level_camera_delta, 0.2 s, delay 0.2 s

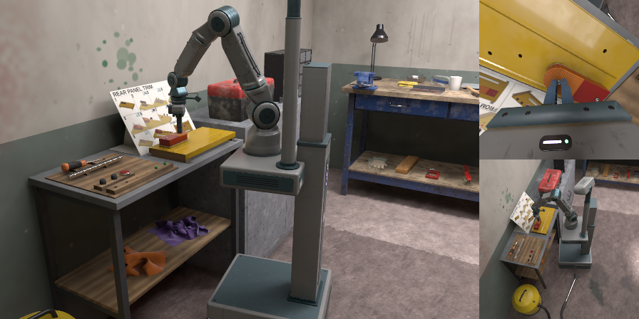R -265 492 1806, -1 100 0, 5 0 -100, 8. Base. Camera 1433, 0 33 94, 100 0 0

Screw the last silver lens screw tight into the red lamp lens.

R501500499499499499515 B500500500
